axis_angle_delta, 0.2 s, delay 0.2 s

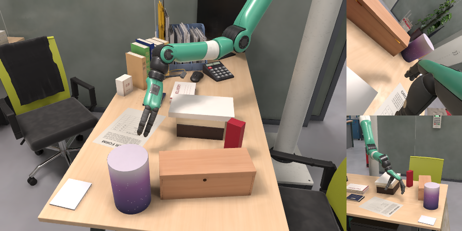R 617 474 836, 31 -8 -95, 3 100 -8, 119, tips 21 -14 152, 30 129 154, 6 130 155. Camera 430 1356 1452, 8 -83 -55, -100 -10 0

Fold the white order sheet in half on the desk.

position: 6.6 -5.7 -3.9; rotation: 0.37 0.35 -0.86 12.1; thumb: 0.0 0.0 0.0; index: 0.0 0.0 0.0; middle: 0.0 0.0 0.0
